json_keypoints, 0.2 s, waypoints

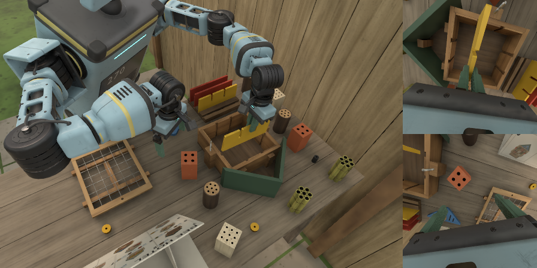R 437 -183 1000, 0 0 -100, 0 -100 0, 110. L 627 14 974, -3 -5 -100, -86 50 0, 7. Base. Camera 749 -591 1651, -29 56 -77, 88 48 2
{"right": {"points": [436.9, -182.8, 1120.0, 436.9, -117.7, 1000.0, 436.9, -247.7, 1000.0]}, "left": {"points": [631.0, 20.2, 1093.9, 615.1, 20.8, 974.2, 638.6, 7.1, 974.1]}, "base": [0.0, 0.0, 0.000]}

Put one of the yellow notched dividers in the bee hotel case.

{"right": {"points": [437.0, -182.6, 1119.9, 436.9, -117.6, 999.9, 436.9, -247.6, 999.9]}, "left": {"points": [631.9, 22.0, 1088.1, 618.6, 20.3, 968.4, 636.3, 10.0, 968.4]}, "base": [0.1, 0.0, 0.000]}
